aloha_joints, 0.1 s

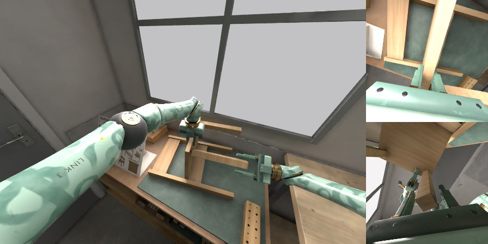R joints 51 55 -84 72 -15 74 -8, 465 -224 262, 23 97 0, -77 18 -62, 60. L joints 91 -12 -117 32 -94 88 2, 572 -11 271, 2 0 -100, -23 -97 0, 20. Torso joints 452. Base. Head 3 36. Camera 119 5 735, 80 5 -59, 6 -100 0
[1.596, -0.207, -2.048, 0.551, -1.636, 1.540, 0.031, 0.18, 0.889, 0.964, -1.471, 1.257, -0.270, 1.298, -0.145, 0.54, 0.452, 0.000, 0.000, 0.000, 0.059, 0.635]

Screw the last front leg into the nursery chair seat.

[1.591, -0.213, -2.050, 0.536, -1.636, 1.542, 0.021, 0.00, 0.949, 0.965, -1.569, 1.255, -0.206, 1.304, 0.326, 0.54, 0.452, 0.000, 0.000, 0.000, 0.059, 0.635]
